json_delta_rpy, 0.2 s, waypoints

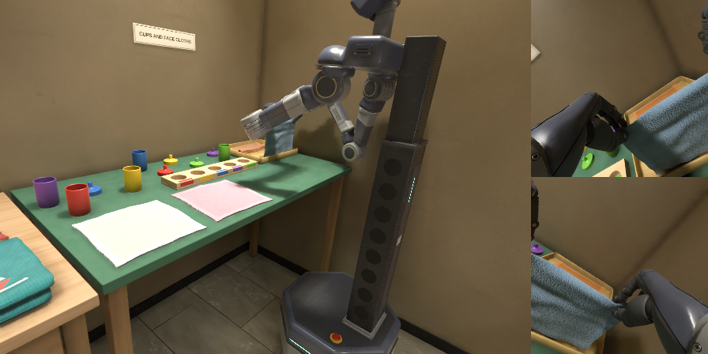R 518 -233 198, 40 5 -92, 92 0 40, 8, tips 12 37 125, 22 52 126, 4 69 125, -13 53 121, -28 55 109. L 518 -32 198, 39 -4 -92, -92 0 -39, 4, tips 15 -35 125, 21 -54 126, 4 -55 126, -13 -47 122, -28 -50 109. Base. Camera -379 1089 417, 59 -74 -33, -77 -64 7

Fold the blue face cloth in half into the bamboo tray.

{"right": {"position": {"x": 9.0, "y": -1.0, "z": -22.6}, "rotation": {"roll": -0.1, "pitch": -0.9, "yaw": 0.0}, "grip": 0.00, "thumb": {"thumb_x": 2.7, "thumb_y": 5.5, "thumb_z": -1.2}, "index": {"index_x": -0.8, "index_y": -4.6, "index_z": -1.6}, "middle": {"middle_x": 0.0, "middle_y": -0.4, "middle_z": 0.0}, "ring": {"ring_x": 0.0, "ring_y": -0.1, "ring_z": 0.0}, "little": {"little_x": 0.1, "little_y": 0.0, "little_z": 0.0}}, "left": {"position": {"x": 9.2, "y": -1.3, "z": -22.2}, "rotation": {"roll": -0.1, "pitch": -1.5, "yaw": 0.0}, "grip": 0.00, "thumb": {"thumb_x": -0.5, "thumb_y": -2.5, "thumb_z": -0.9}, "index": {"index_x": -0.2, "index_y": 2.4, "index_z": -0.8}, "middle": {"middle_x": 0.2, "middle_y": 1.2, "middle_z": -0.5}, "ring": {"ring_x": 0.0, "ring_y": 0.1, "ring_z": 0.0}, "little": {"little_x": 0.2, "little_y": -0.9, "little_z": 0.0}}, "base": {"forward": -0.5, "left": 0.1, "turn_left": 0.0}}
